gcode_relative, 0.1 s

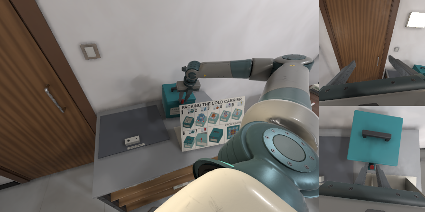R 496 -573 1022, 22 -13 -97, -52 -85 0, 30. L 436 472 1554, 89 -36 -27, -32 -93 20, 128. Base. Head -40 44. Camera 116 -52 1570, 55 -46 -70, -64 -77 0

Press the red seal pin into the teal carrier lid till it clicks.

T1 G91 G1 X-0.2 Y-0.1 Z2.4
